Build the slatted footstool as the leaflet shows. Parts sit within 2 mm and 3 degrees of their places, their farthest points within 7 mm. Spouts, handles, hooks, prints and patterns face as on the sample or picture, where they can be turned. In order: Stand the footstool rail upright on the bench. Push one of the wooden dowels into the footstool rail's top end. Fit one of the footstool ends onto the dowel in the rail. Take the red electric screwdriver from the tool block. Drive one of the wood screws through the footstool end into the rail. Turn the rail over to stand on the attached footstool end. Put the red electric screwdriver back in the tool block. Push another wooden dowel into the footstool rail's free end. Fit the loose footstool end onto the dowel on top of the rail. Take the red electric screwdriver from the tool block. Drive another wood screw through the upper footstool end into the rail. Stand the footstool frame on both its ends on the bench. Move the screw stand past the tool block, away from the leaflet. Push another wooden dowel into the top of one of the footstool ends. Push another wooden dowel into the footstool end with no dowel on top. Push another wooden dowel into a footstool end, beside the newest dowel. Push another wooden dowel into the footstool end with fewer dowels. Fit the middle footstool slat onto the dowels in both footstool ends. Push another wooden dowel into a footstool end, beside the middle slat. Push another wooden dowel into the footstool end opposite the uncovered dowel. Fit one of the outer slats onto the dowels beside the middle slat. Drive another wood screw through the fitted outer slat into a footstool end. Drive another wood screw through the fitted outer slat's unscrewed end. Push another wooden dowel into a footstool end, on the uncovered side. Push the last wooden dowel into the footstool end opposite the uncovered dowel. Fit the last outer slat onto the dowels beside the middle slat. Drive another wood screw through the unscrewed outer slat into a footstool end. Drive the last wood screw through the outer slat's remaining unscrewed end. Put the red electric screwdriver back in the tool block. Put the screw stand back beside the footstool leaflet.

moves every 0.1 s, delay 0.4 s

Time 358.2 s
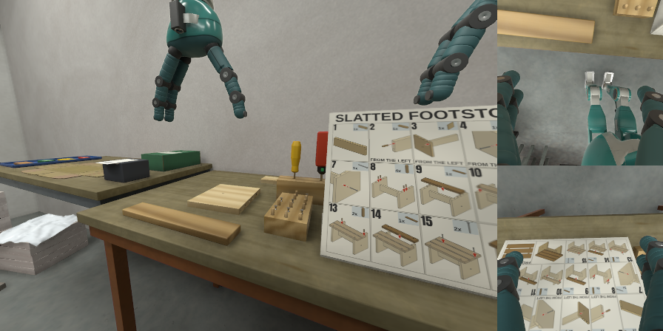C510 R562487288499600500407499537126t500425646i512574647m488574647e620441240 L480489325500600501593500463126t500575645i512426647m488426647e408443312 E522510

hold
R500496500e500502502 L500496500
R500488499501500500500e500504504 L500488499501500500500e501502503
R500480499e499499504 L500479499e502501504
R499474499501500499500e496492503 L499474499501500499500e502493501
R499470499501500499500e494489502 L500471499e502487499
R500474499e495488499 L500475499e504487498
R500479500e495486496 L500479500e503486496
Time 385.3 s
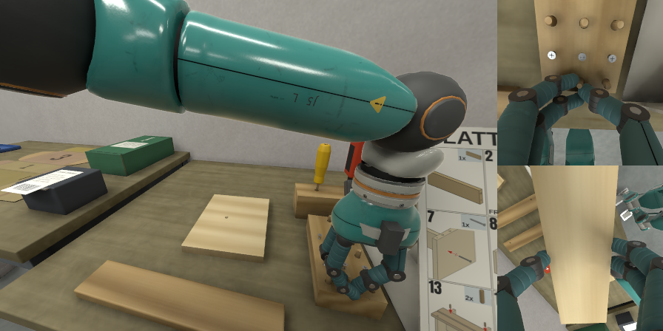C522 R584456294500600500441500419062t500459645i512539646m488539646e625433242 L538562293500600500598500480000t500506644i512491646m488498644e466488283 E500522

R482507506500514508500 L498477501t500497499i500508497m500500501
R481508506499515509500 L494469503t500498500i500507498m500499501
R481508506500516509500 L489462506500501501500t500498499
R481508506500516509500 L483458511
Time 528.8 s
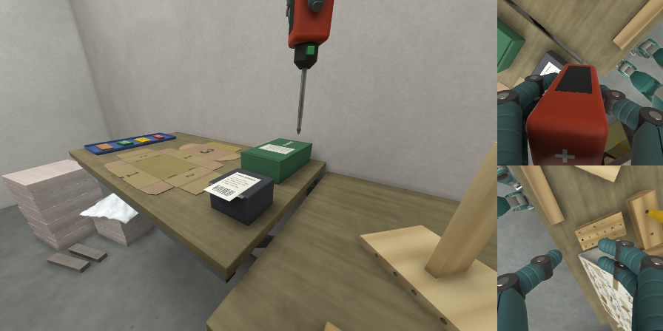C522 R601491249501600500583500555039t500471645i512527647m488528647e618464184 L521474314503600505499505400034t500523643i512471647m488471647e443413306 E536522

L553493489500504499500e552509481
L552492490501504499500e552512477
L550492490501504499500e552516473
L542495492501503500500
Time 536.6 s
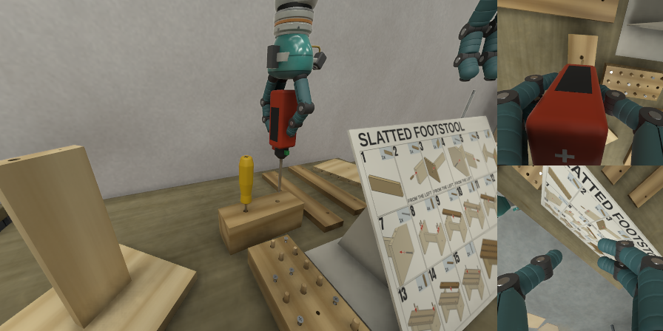C522 R569491303500600500535500594039t500471645i512527647m488528647e621465260 L518514338500600507546506411034t500523643i512471647m488471647e466445282 E500522

L501507500
L500505500
L500504500
L500502500
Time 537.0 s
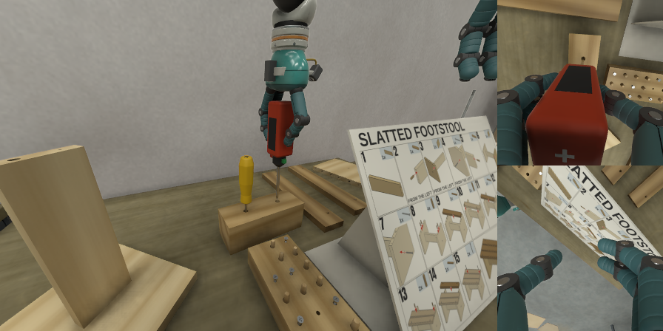C522 R569491303500600500535500594039t500471645i512527647m488528647e621465260 L517519339500600507546506411034t500523643i512471647m488471647e465448283 E500522

L500501499
hold
hold
hold
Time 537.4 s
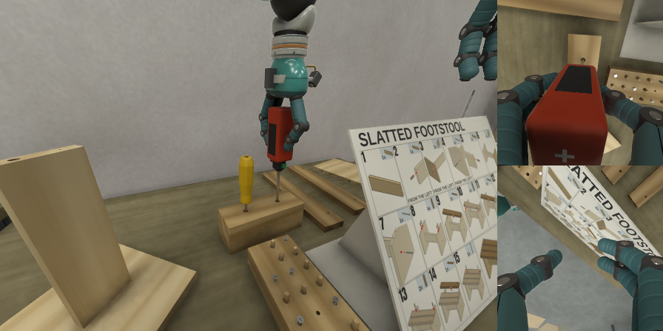C522 R569491303500600500535500594039t500471645i512527647m488528647e621465260 L517522339500600507546506411034t500523643i512471647m488471647e465450283 E500522

hold
L500505500
L500512500
L500519500
L500522500501500499500
L500522500
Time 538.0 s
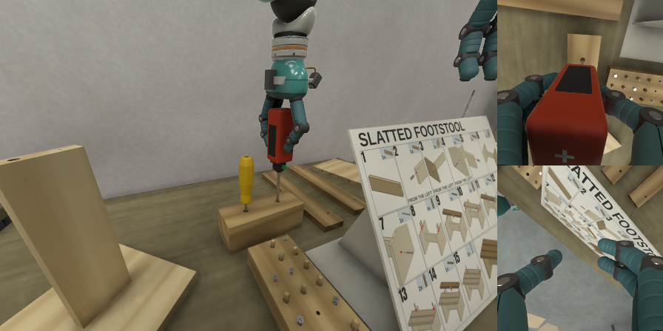C522 R569491303500600500535500594039t500471645i512527647m488528647e621465260 L517522339500600507546506411034t500523643i512471647m488471647e465450283 E500522

L500518500
L501512500
L500506500
L500501500
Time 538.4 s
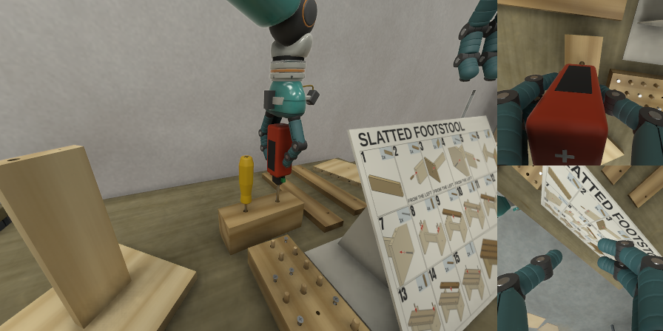C522 R569491303500600500535500594039t500471645i512527647m488528647e621465260 L517531339500600507546506411034t500523643i512471647m488471647e465454284 E500522

hold
hold
L500500499
L500501499
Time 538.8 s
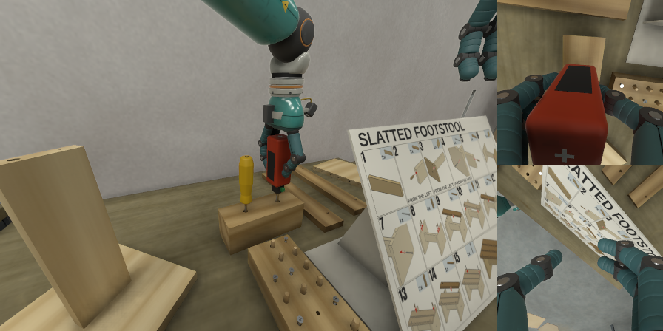C522 R569491303500600500535500594039t500471645i512527647m488528647e621465260 L517536339500600508546507411034t500523643i512471647m488471647e466457284 E500522

L500501500
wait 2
Lt500466482i500531488m500532488
Lt500487496i500511498m500512498
L500501500t500501500i500499500m500499500
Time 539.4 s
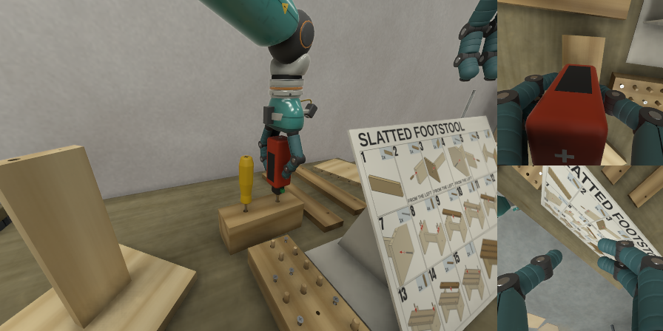C522 R569491303500600500535500594039t500471645i512527647m488528647e621465260 L517536339500600508546507411034t500523643i512471647m488471647e466458284 E500522

Lt500502500i500498500m500498500
Lt500503500i500497500m500497500
Lt500503500i500497500m500497500
Lt500513501i500490499m500490499
Lt500513502i500493500m500493500
hold
L500499500i500499500m500499500
hold
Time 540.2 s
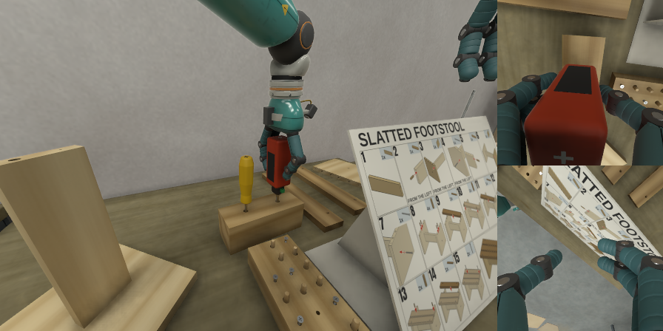C522 R569491303500600500535500594039t500471645i512527647m488528647e621465260 L517537339500600508546507411042t500527643i512468647m488468647e466458284 E500522

hold
hold
R490500494500498500500t500508500i500492500m500491500e498495501 L500496500
R478500488500495500500t500503500i500498500m500498500e496489503 L500493500
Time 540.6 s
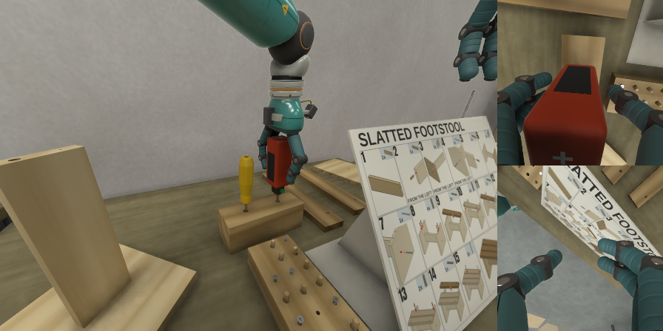C522 R569491303500600500535500594039t500471645i512527647m488528647e621465260 L517537339500600508546507411061t500539645i512461647m488461647e466458284 E500522

R466499482500492500500t500511497i500491498m500491498e493481506 L500488500
R458501477500490500500t500504500i500495500m500495500e489477509 L500486500
R455500475500489500500e485473510 L500478501
R456500475500489501500t500501502i500497501m500497501e481474511 L499472500
R456504476499489501500t500505499i500496499m500496499e478486516 L499467500
